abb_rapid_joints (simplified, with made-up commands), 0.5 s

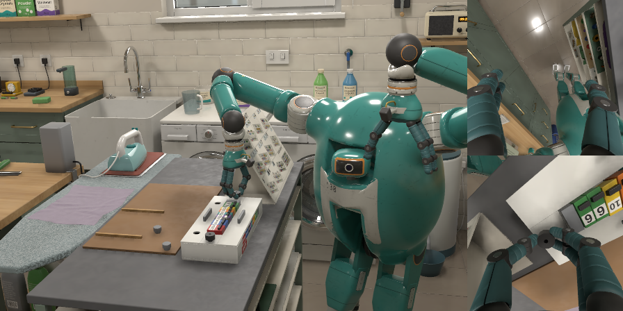R joints 79 106 -74 142 98 -74 56, 269 -325 970, 0 1 -100, 100 -3 0, 16, tips 0 -18 145, 12 15 146, -12 16 146. L joints 118 81 -73 92 -63 113 -46, 409 306 1241, 0 0 -100, 0 -100 0, 126, tips 0 75 145, 12 -74 147, -12 -74 147. Torso joints 481. Base. Camera 1508 881 1647, -68 -67 -30, -69 72 -5
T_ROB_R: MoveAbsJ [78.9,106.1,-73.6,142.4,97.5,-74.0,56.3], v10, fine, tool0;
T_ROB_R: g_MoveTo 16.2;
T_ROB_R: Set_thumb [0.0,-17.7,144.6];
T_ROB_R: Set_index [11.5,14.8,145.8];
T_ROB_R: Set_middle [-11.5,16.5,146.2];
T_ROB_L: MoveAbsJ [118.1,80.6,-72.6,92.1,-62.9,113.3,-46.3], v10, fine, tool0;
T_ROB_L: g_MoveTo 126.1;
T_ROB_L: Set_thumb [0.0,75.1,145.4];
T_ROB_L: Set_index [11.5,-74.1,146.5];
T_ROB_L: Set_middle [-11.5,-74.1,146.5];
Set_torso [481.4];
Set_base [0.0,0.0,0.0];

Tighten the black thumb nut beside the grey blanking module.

T_ROB_R: MoveAbsJ [84.9,106.0,-80.2,141.9,97.6,-73.9,119.3], v60, fine, tool0;
T_ROB_R: g_MoveTo 1.7;
T_ROB_R: Set_thumb [0.0,2.0,135.8];
T_ROB_R: Set_index [11.5,0.1,139.8];
T_ROB_R: Set_middle [-11.5,-0.9,139.3];
T_ROB_L: MoveAbsJ [118.2,80.5,-72.6,92.1,-62.9,113.3,-46.2], v10, fine, tool0;
